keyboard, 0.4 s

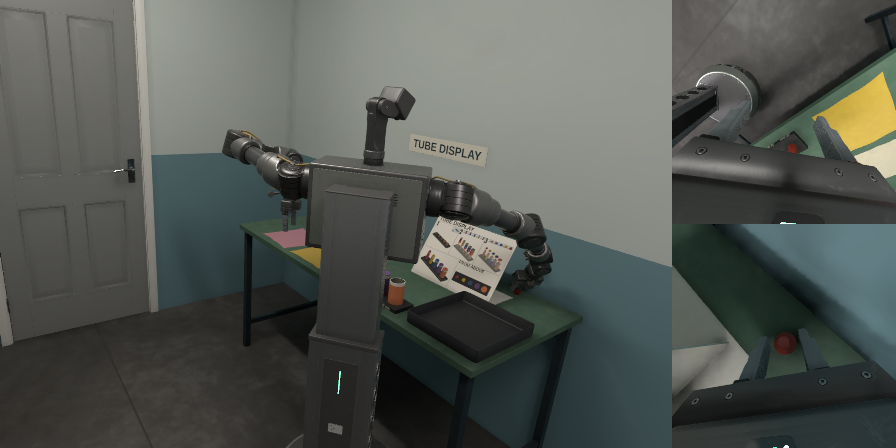R 856 806 1843, -4 79 61, 100 0 6, 40. L -156 604 1883, 0 100 0, 25 0 97, 88. Base. Camera 1636, 2 30 95, 100 -7 0

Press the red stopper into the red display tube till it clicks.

R> f2
